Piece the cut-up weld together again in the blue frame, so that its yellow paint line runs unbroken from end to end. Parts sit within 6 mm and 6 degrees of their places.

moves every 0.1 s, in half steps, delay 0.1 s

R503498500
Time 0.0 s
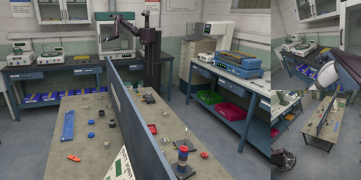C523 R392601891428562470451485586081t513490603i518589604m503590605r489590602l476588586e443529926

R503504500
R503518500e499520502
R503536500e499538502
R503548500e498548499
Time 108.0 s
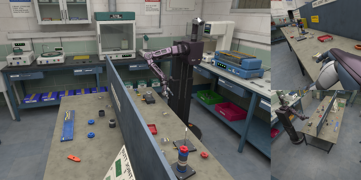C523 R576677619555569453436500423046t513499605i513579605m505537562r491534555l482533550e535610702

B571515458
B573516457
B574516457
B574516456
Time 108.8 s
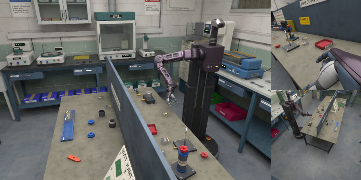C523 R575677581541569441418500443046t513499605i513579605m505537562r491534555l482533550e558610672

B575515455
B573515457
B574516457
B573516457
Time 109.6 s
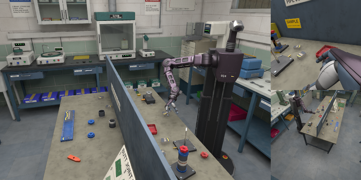C523 R565677545525569432406500465046t513499605i513579605m505537562r491534555l482533550e571610637

B563514463
B561513464
B560513465
B557513466
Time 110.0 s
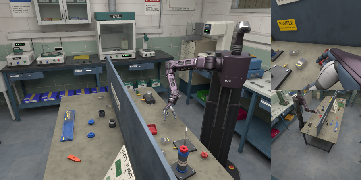C523 R558677530517569430403500476046t513499605i513579605m505537562r491534555l482533550e574610622

B554512468
B550511471
B548511472
B545510474
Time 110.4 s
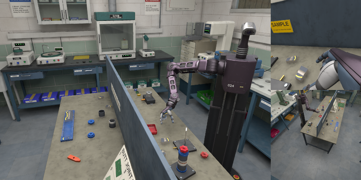C523 R551677519511569429401500485046t513499605i513579605m505537562r491534555l482533550e576610609

B541509476
B537509478
B534508480
B530507482
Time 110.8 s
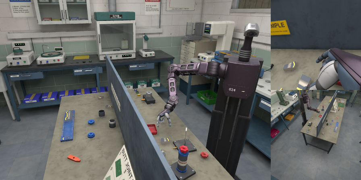C523 R545677511506569428400500491046t513499605i513579605m505537562r491534555l482533550e576610599

B526506484
B523506486
B519505489
B515504491
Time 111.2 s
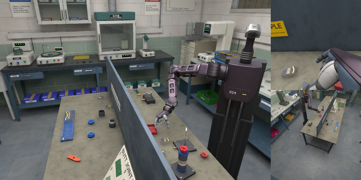C523 R541677506503569428400500495046t513499605i513579605m505537562r491534555l482533550e575610593

B511502494
B507501496
hold
hold
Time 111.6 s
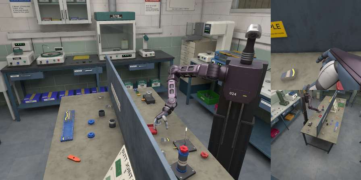C523 R539677505502569428400500497046t513499605i513579605m505537562r491534555l482533550e575610591

hold
hold
hold
hold
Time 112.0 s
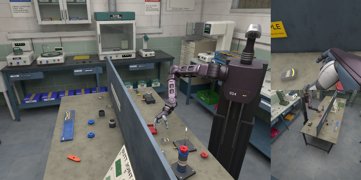C523 R540677505502569428400500497046t513499605i513579605m505537562r491534555l482533550e575610591

R513496502500502500500
R524496508500504500500e522506517
R535516514500506500500e534526518
R536540515500506500500e538542513
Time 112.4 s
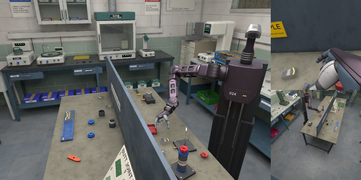C523 R544678507501569428400500499046t513499605i513579605m505537562r491534555l482533550e579612593

R527556511500506500500e536554505
R516558505e531554499
R509548502e524542495
R506536499e516530495
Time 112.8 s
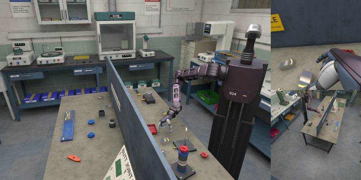C523 R547689509498569428400500502046t513499605i513579605m505537562r491534555l482533550e585622593

R502518497e508516496
R501506498e501506498
Re497498500
hold
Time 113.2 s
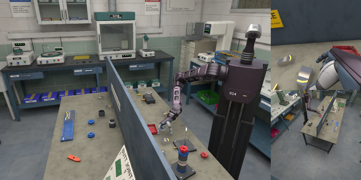C523 R548691509499569428400500502046t513499605i513579605m505537562r491534555l482533550e586624593

hold
R501510486503500500500
R501520473
R500524467
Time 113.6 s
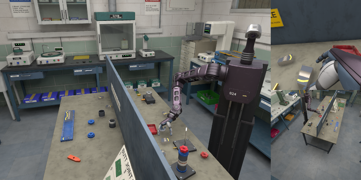C523 R548693506499570429400500502046t513499605i513579605m505537562r491534555l482533550e585626591

R500524467500502500500t500501500i500499500
R501520473t500506501i500494501r500500499
R502514481t500503500i500497500r501500500
R500508490t500507501i500493501r500500499
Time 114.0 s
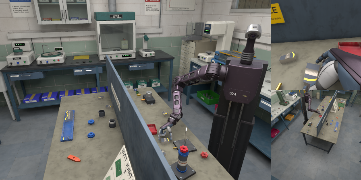C523 R547697501498570428400500503040t513503605i513575606m505537562r492534555l482533550e584632587

Rt500513500i501487500m500500497r500500498l501500498
Rt500501500i500498500m500499500r499500500l501500500
Rt500504500i500495500m500500498r500500499l500500499
Rt501511499i501488499m500500497r500500498l500500498
Rt501516498i501484498m500500497
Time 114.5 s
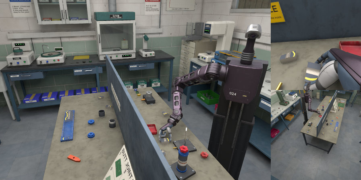C523 R547698501498570428400500503034t513507605i513571606m505536561r491534554l482533549e584632586

Rm500500497r500500498
Rt501519497i501482497m500500497r500500498l501501498
Rt501521497i502481497r500500498
Ri502480497m500500497r500500498l501501498
Rr500500498l500500498
R501492498
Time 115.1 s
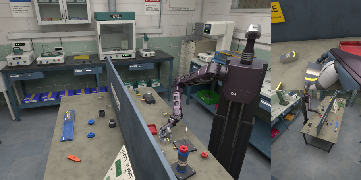C523 R547698501498570428400500503032t512508605i513569606m505537555r492534550l482534545e584632586

R501480498m500501498r500501498l500500498
R506462499
R510448500500498500500e484458515
R526434502500494500500e486448519
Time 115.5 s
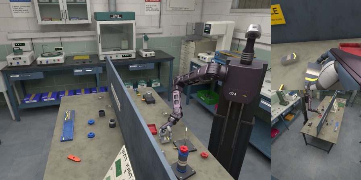C523 R548693501498570429400500503032t512508605i513569606m505538553r492534548l482534543e582627588

R548426506500490500500t503521497r500501499l500501500
R573432510500486500500
R590446510500482500500
R594464511500482500500e539478535
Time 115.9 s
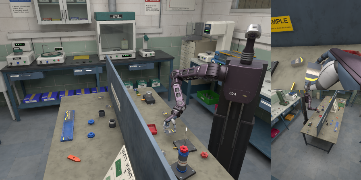C523 R559679503504570429400500495032t513508605i513569606m505538553r492535547l482535543e582616594

R589480512500482500500e579508542
R573494510500486500500e599530538
R555504507499488502500e585528527
R534506501e548516513
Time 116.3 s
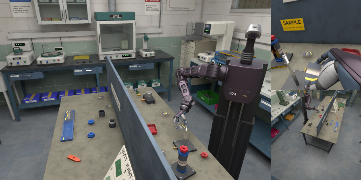C523 R575676505511570430401500484032t513508605i513569606m505538553r492535547l482535543e598619601

Re519506504
R504502498
hold
R501500498
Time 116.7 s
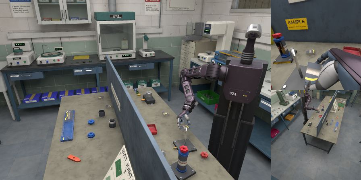C523 R578677506513570430402500482032t513508605i513569606m505538553r492535547l482535543e601620602

hold
B498498500
B493495500
B488491500
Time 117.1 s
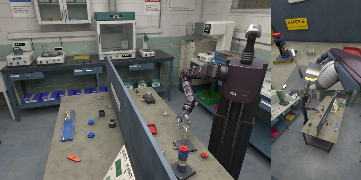C523 R578677506513570430402500482032t513508605i513569606m505538553r492535547l482535543e600620603

B483487500
B479483500
B474479500
B470476500
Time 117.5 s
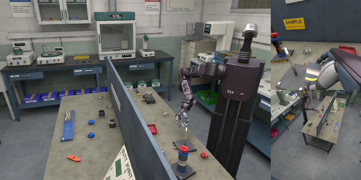C523 R577677516513570430402500482032t513508605i513569606m505538553r492535547l482535543e599620614

B466473500
B463471500
B459467499
B456465499
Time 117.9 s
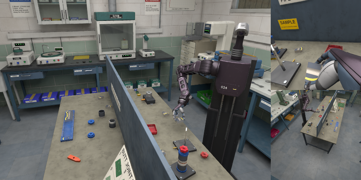C523 R575677535513570430402500482032t513508605i513569606m505538553r492535547l482535543e597620634

B452462500
B450460500
B447458500
B446457500
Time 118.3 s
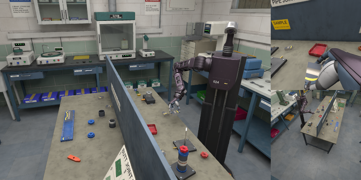C523 R571677562513570430402500482032t513508605i513569606m505538553r492535547l482535543e593620662

B444456500
B443455499
B442454499
B441453500
